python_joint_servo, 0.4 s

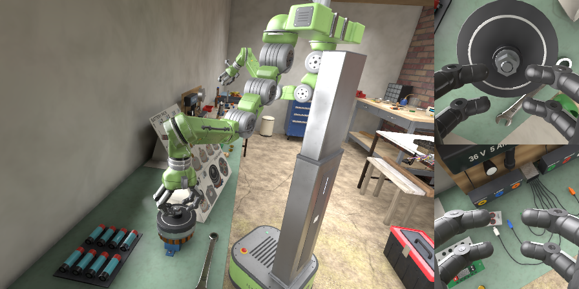R joints -11 11 61 65 138 122 -132, 665 -80 399, 61 11 -78, 19 -98 1, 27, tips 18 -21 131, 18 21 130, -18 21 131, -18 -22 131. L joints 100 41 -1 64 133 131 107, -15 739 131, 1 0 -100, -27 -96 0, 32, tips 19 24 131, 18 -24 131, -18 -24 131, -18 24 131. Torso joints 815. Base. Camera -476 1058 564, 66 -66 -36, -68 -73 8
right.servo_j([-0.198, 0.196, 1.056, 1.139, 2.402, 2.125, -2.303])
right.gripper.move(0.027)
right.move_thumb(0.018, -0.021, 0.131)
right.move_index(0.018, 0.021, 0.130)
right.move_middle(-0.018, 0.021, 0.131)
right.move_ring(-0.018, -0.022, 0.131)
left.servo_j([1.751, 0.711, -0.025, 1.123, 2.324, 2.279, 1.868])
left.gripper.move(0.032)
left.move_thumb(0.019, 0.024, 0.131)
left.move_index(0.018, -0.024, 0.131)
left.move_middle(-0.018, -0.024, 0.131)
left.move_ring(-0.018, 0.024, 0.131)
torso.move(0.815)
base.move(0.000, 0.000, 0.000)

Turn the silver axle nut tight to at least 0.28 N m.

right.move_middle(-0.018, 0.021, 0.130)
right.move_ring(-0.018, -0.021, 0.131)
left.servo_j([1.748, 0.714, -0.030, 1.116, 2.325, 2.265, 1.891])
left.move_thumb(0.019, 0.023, 0.131)
left.move_middle(-0.018, -0.025, 0.131)
left.move_ring(-0.018, 0.023, 0.131)
